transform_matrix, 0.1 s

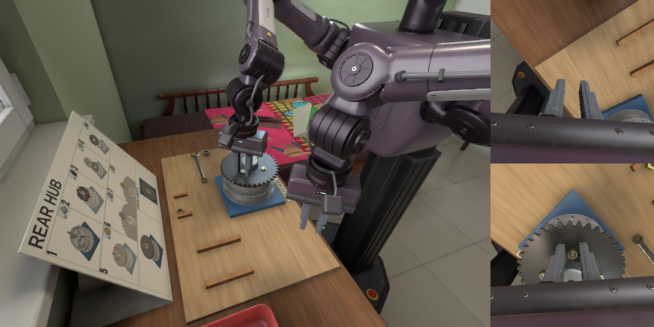R 456 -20 131, 0 0 -100, 78 -63 0, 18. L 399 217 168, 0 0 -100, 80 -60 0, 19. Base. Camera 633 459 552, -28 -74 -61, -94 34 2
right matrix: 0.628 0.779 -0.003 0.456 0.779 -0.628 -0.003 -0.020 -0.004 0.000 -1.000 0.131; gripper: 0.018
left matrix: 0.603 0.798 -0.002 0.399 0.798 -0.603 -0.002 0.217 -0.002 0.000 -1.000 0.168; gripper: 0.019
base: 0.000 0.000 0.000

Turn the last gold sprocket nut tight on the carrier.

right matrix: 0.197 0.980 0.000 0.454 0.980 -0.197 0.004 -0.019 0.003 -0.001 -1.000 0.132; gripper: 0.006
left matrix: 0.603 0.798 -0.001 0.399 0.798 -0.603 -0.002 0.217 -0.002 0.000 -1.000 0.168
